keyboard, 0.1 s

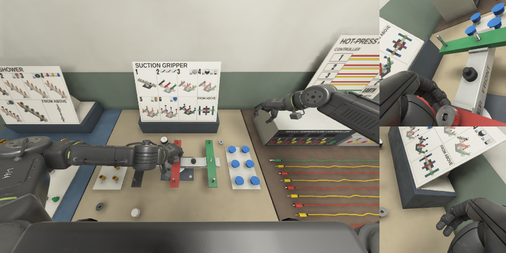R 327 427 381, 0 100 0, -64 0 76, 40, tips 13 13 105, 20 65 106, 5 65 105, -9 34 55, -18 33 50. L -61 529 228, 1 100 0, -62 0 -78, 24, tips 12 -21 104, 20 -57 105, 5 -58 104, -8 -34 54, -18 -33 48. Base. Head 0 52. Camera 649, 0 79 61, 100 0 0

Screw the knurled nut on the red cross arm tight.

L> e11 x16 index 0 1 0 middle 0 1 1 little 1 -1 -2
